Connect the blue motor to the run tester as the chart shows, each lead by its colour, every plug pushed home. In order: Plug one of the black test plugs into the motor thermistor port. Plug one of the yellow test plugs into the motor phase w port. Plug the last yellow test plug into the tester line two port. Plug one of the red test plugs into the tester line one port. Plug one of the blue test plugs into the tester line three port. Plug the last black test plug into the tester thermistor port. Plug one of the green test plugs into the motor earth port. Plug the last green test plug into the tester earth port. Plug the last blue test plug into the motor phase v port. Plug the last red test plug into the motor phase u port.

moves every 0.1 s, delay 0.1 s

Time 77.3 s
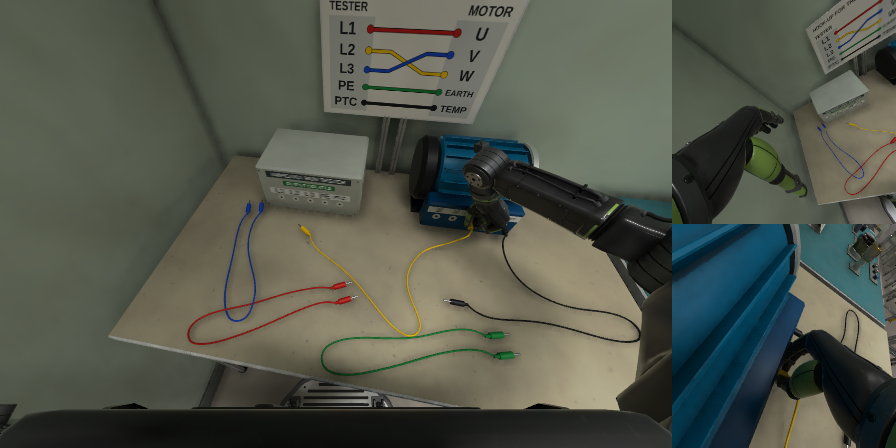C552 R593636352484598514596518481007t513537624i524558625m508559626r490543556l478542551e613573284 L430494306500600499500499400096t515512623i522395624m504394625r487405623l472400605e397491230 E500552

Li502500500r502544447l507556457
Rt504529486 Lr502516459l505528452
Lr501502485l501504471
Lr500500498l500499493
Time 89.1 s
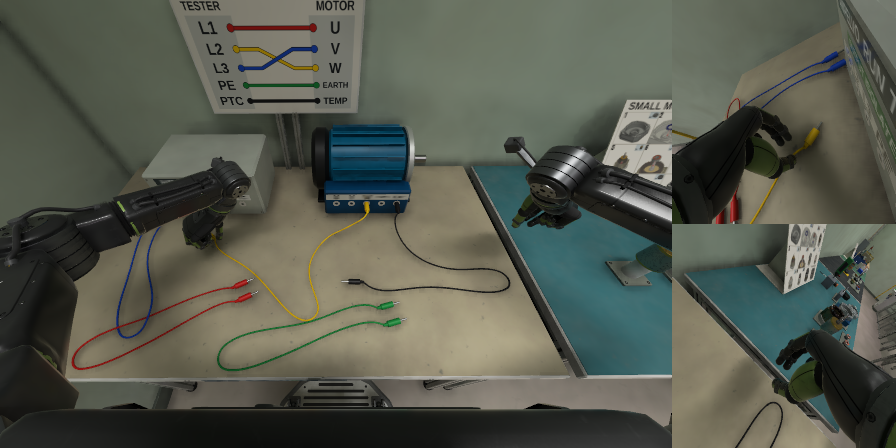C552 R609616337498600506595500530021t515529624i524565625m507565625r490540566l478539560e628562262 L413643343494600503590504544021t515471625i523435625m506436625r490459566l478461560e396578293 E500552

L499508499
L500505499
L500504499
L500503499
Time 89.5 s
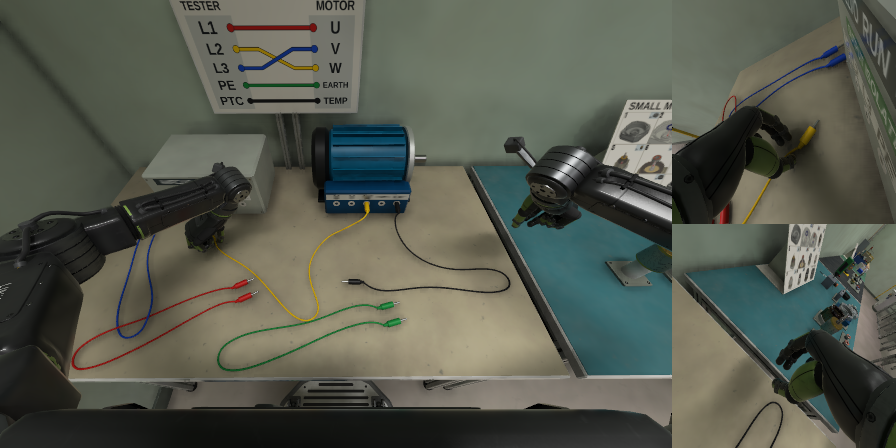C552 R609616337498600506595500530021t515529624i524565625m507565625r490540566l478539560e628562262 L413646343494600503590504544021t515471625i523435625m506436625r490459566l478461560e397580293 E500552

L499502499
L499501499
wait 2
Lt500494499i500504500m500504500
Lt500494499
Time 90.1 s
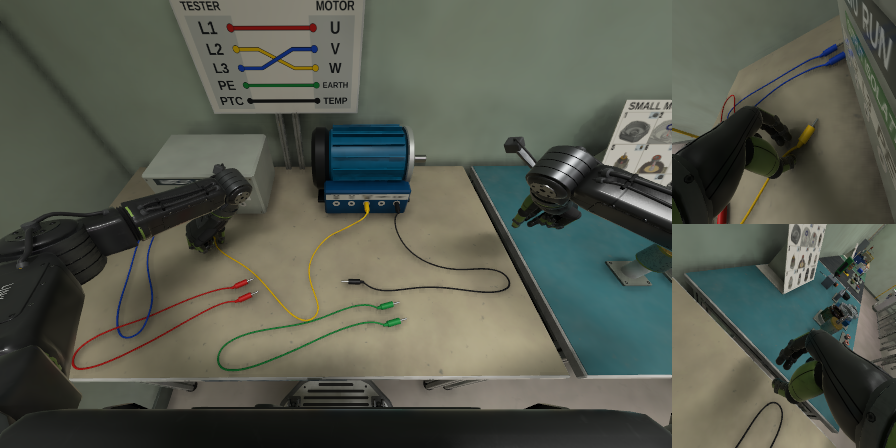C552 R609616337498600506595500530021t515529624i524565625m507565625r490540566l478539560e628562262 L413647343494600504590504544021t515471625i523435625m506436625r490459566l478461560e398580293 E500552

Lt500494500m500504500
Lt500496500i500504500m500505500
Lt500497500i500504500
Lt500495500i500504500m500505500
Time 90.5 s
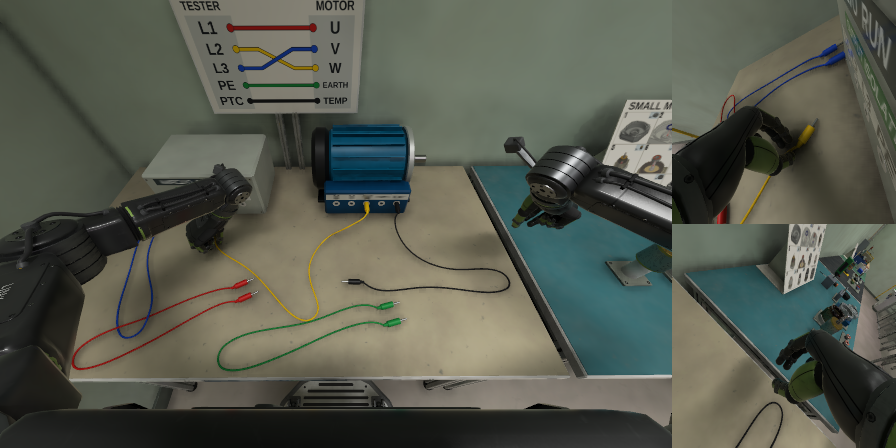C552 R609616337498600505595500530021t515529624i524565625m507565625r490540566l478539560e628562262 L413647343494600504590504544010t515466625i523440625m506441625r490459566l478461560e398580293 E500552

Li500504500m500505500
Lt500495500i500504500m500505500
Lt500494499i500504500m500505500
Lt500494499i500505500m500505500
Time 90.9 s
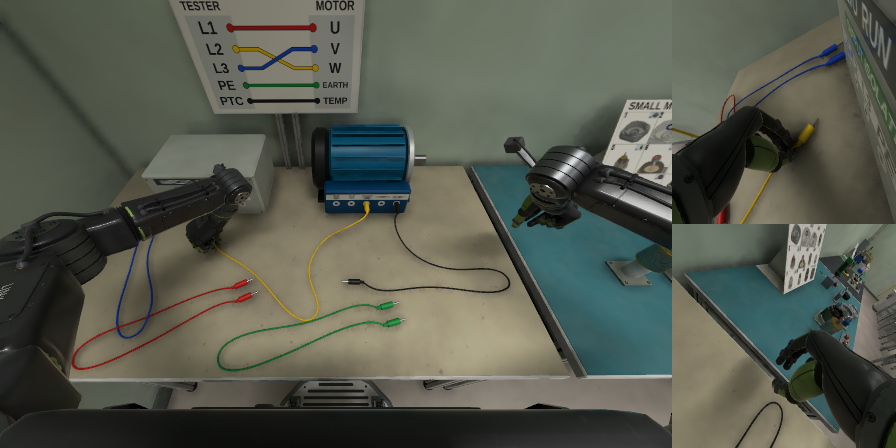C552 R609616337498600506595500530021t515529624i524565625m507565625r490540566l478539560e628562262 L413647343494600504590504544001t515463625i523445625m506447625r490459566l478461560e397580293 E500552

Lt500493500i500505500m500505500
L499501499i500505500m500505500
L500502499t500495499i500506498
Lt500490497m500505498r500500499l501500499
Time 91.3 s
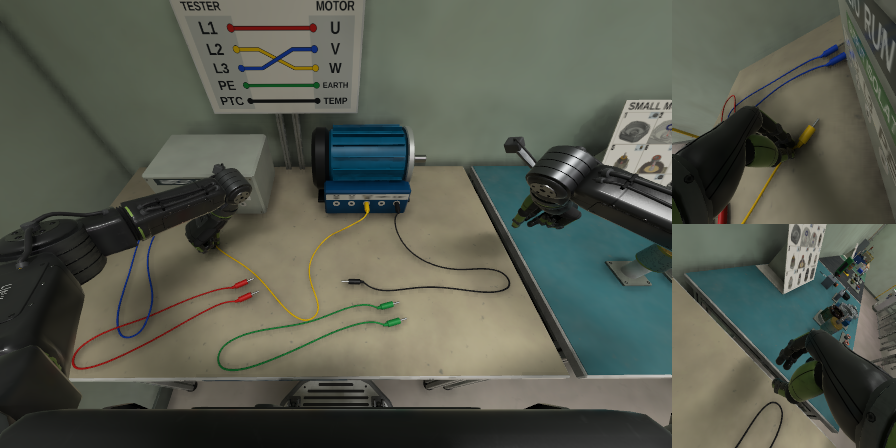C552 R609616337498600506595500530021t515529624i524565625m507565625r490540566l478539560e628562263 L413647343493600503590504544000t516461626i524449626m506450626r490459566l478461560e397580293 E500552

Lt500484494i498506497m499507496r500500497l501500497
Lt501478493i498506498m499509495
Lr500500497l501500497
Lt501479493r500500497l501499497
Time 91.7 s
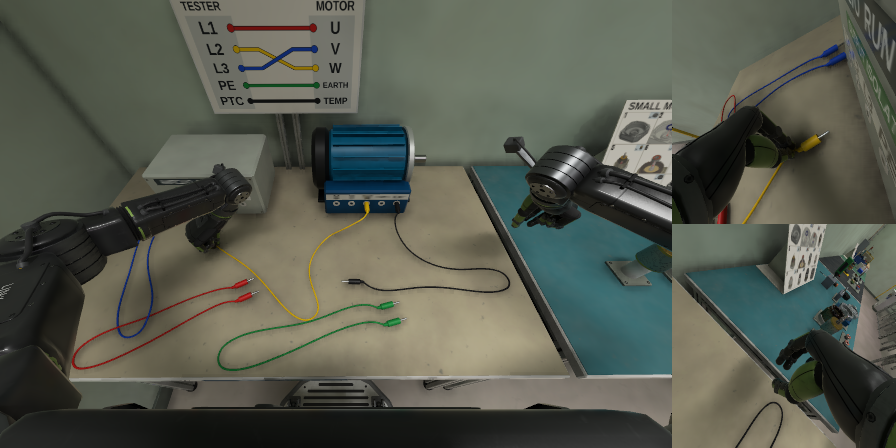C552 R609616337498600505595500530021t515529624i524565625m507565625r490540566l478539560e628562263 L413647343493600503590504544000t516461626i524452625m507452626r490459564l479461557e398580293 E500552

L499502498500502499500
L498501495500505499500r500500497l500500498
L497501492500507500500r500500497l500500498
L495501490500509500500t501480493l500500498
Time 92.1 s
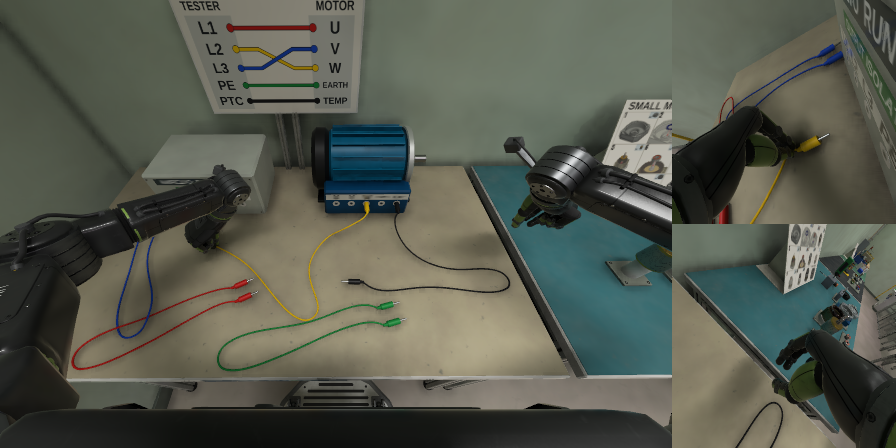C552 R609616337498600505595500530021t515529624i524565625m507565625r490540566l478539560e628562262 L413647342494600504592504540000t515460626i524453625m507452626r490460560l479461554e396580292 E500552

L495501489500511500500r500499497l500499498
L495501489500511500500i498505498
L495501489500511500500l500499499
L494501489500512500500r499499499l500499499e488493491
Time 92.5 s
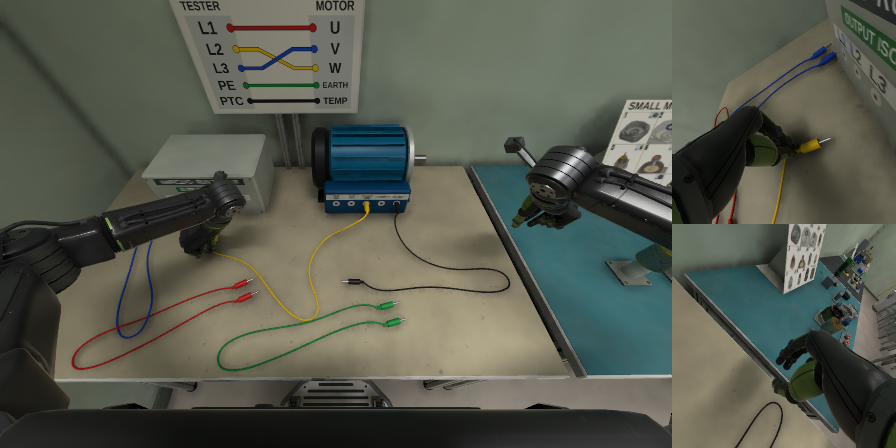C552 R609616337498600506595500530021t515529624i524565625m507565625r490540566l478539560e628562262 L411647339495600505597504525000t515460626i524454624m507452626r490459557l479460552e391579288 E500552

L494501489500512500500r499499499
L494501488500512500500l500499499
L494501488500512500500r500499499
L495501488500512500500
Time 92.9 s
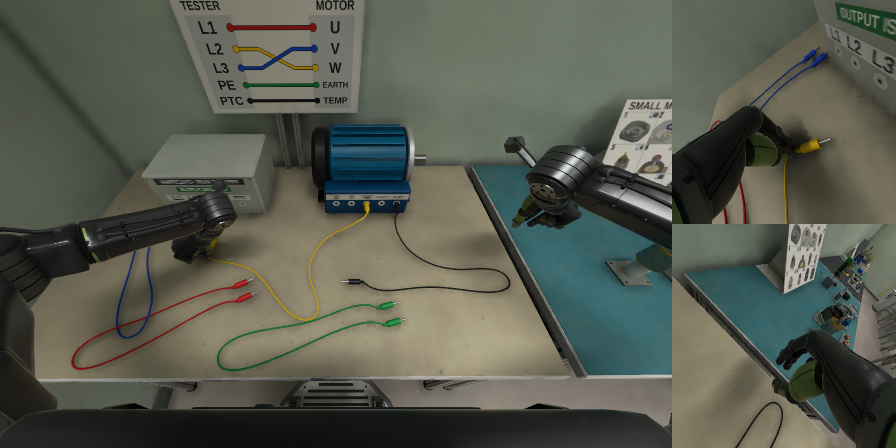C552 R609615337498600505595500530021t515529624i524565625m507565625r490540566l478539560e628562262 L409647334496600506600503508000t515460626i523454624m507452626r490458557l478459551e386576283 E500552

L496501490500509500500
L497501495500505500500
hold
L499501498
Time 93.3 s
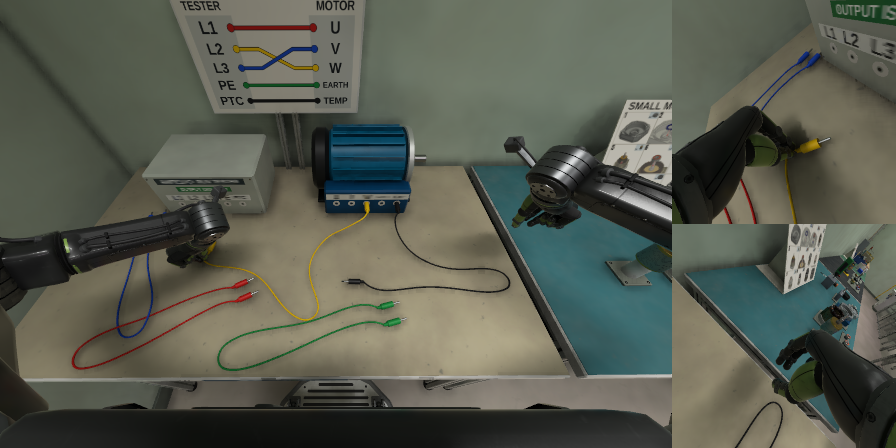C552 R609615337498600506595500530021t515529624i524565625m507565625r490540566l478539560e628562263 L408647332497600507600503497000t515460626i523454624m507452626r490457556l478458551e382575280 E500552

hold
L499499498t501484494i499502499m499505497l500500501
L499497499t500499498i501491502m500493500r500501502l501502502
L499491499t500514499i501476502m500481500r500502507l501503505
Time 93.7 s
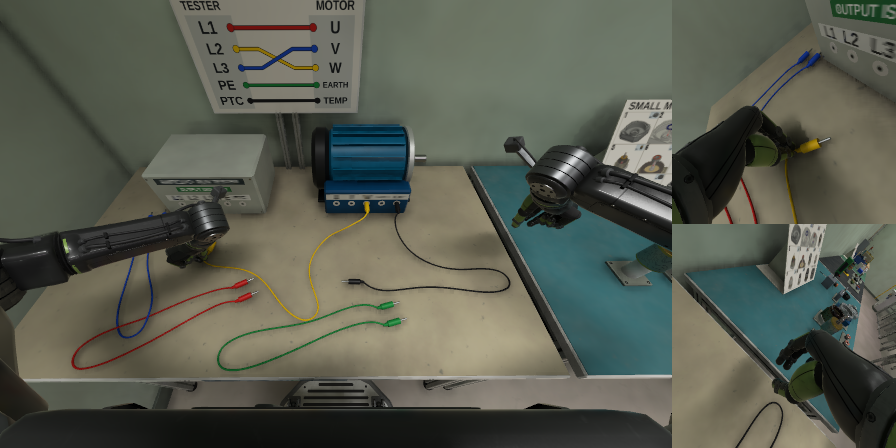C552 R609615337498600505595500530021t515529624i524565625m507565625r490540566l478539560e628562263 L408647332497600506600503497000t515459626i523454624m507451626r490457556l478458551e382575279 E500552

L499485499t501519500i502475502m500475500r500502509l501502507
L501482501500502500500t500522500i500478500m499479500l500501506
L503483505500506500500t500513499i499488498r500500504
L503488505500506500500l500500502
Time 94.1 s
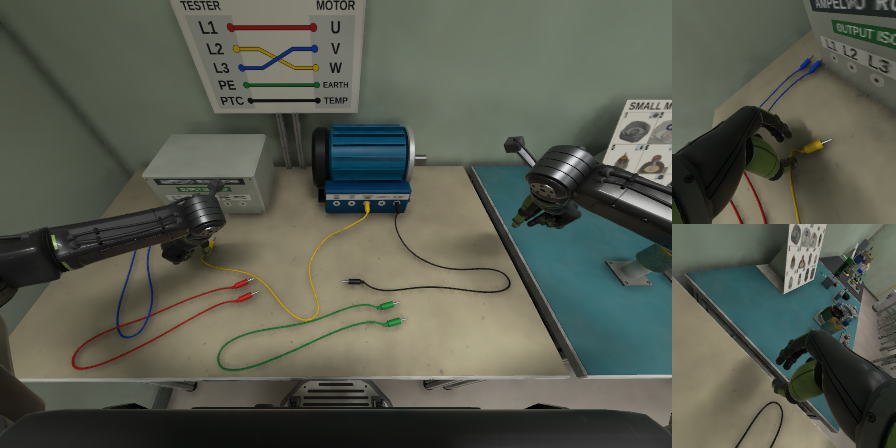C552 R609615337498600506595500530021t515529624i524565625m507565625r490540566l478539560e628562263 L409641332497600506600503495036t515478625i525428626m507427626r490460565l479461558e381573279 E500552

Lt500502500
Li500499500
hold
hold
L503498503500505500500t500494500i500511500m500511500
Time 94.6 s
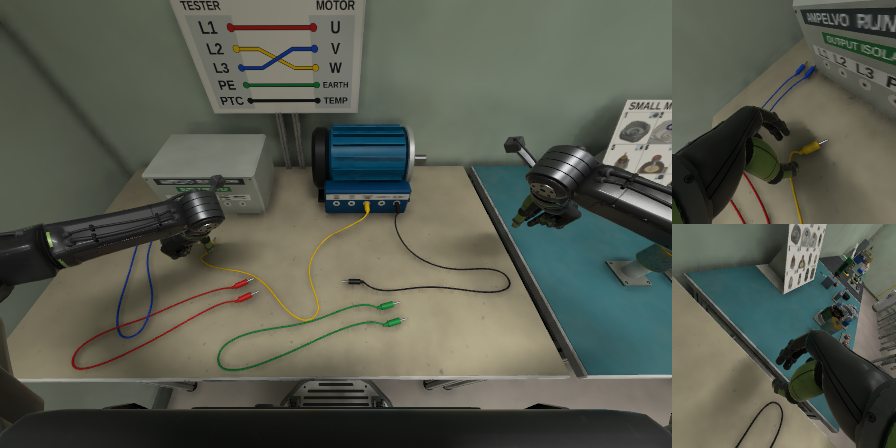C552 R609615337498600505595500530021t515529624i524565625m507565625r490540566l478539560e628562263 L409639334497600506599503490042t515482625i524425625m506424625r490460566l478461560e381572279 E500552

L505497507500509500500
L504497506500507500500t500494500i500505500m500506500
L502498503500503500500t500495500i500503500m500503500
Lt500495500
